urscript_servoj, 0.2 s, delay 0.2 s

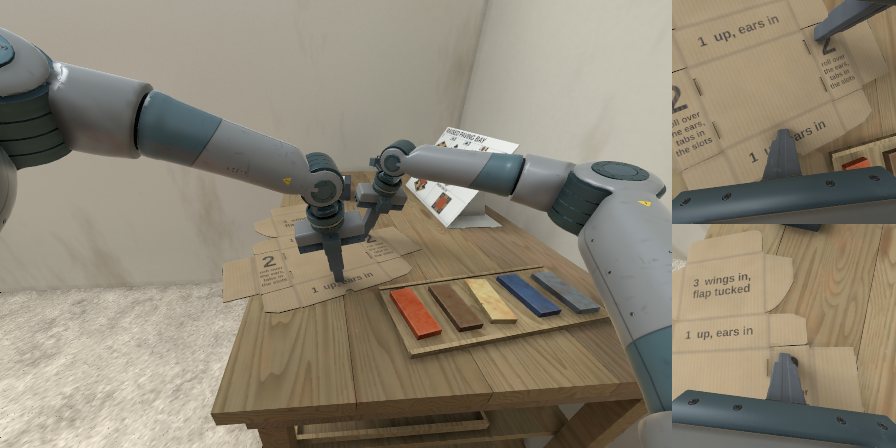R joints 106 36 -99 85 96 -71 47, 753 -185 18, 31 19 -93, 7 -98 -18, 0. L joints 125 7 -116 102 -69 55 -96, 571 -79 17, 21 -16 -97, -3 -99 16, 0. Torso joints 454. Base. Head -8 28. Camera 142 -12 389, 87 -12 -48, -14 -99 0
servoj([1.8471, 0.6247, -1.7338, 1.4829, 1.6817, -1.2369, 0.8227]) # right
rq_move(255) # right
servoj([2.1867, 0.1285, -2.0285, 1.7740, -1.2019, 0.9634, -1.6732]) # left
rq_move(255) # left
set_torso([0.454])
set_base([0.000, 0.000, 0.0000])
set_head([-0.1410, 0.4961])

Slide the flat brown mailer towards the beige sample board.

servoj([1.8410, 0.6386, -1.7436, 1.4801, 1.6726, -1.2379, 0.8135]) # right
servoj([2.1704, 0.0988, -2.0262, 1.7545, -1.2055, 0.9462, -1.6604]) # left
set_torso([0.453])
set_base([0.000, 0.000, -0.0010])
